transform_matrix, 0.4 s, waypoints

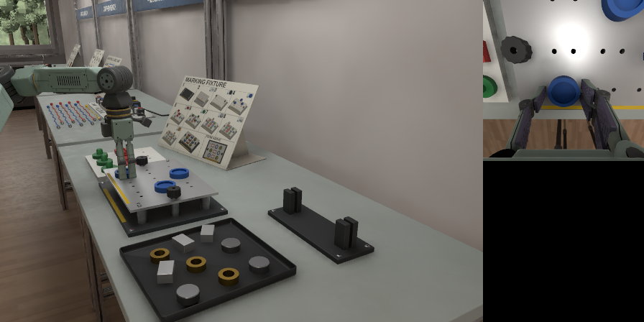R 590 16 935, 0 0 -100, -18 -98 0, 60. Base. Camera 179 -1015 1305, 59 74 -31, 78 -63 0
matrix: 0.983 -0.183 0.002 0.590 -0.183 -0.983 0.003 0.016 0.001 -0.003 -1.000 0.935; gripper: 0.060
base: 0.000 0.000 0.000

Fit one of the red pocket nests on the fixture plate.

matrix: 0.983 -0.183 0.003 0.590 -0.183 -0.983 0.000 0.016 0.003 0.000 -1.000 0.953; gripper: 0.063
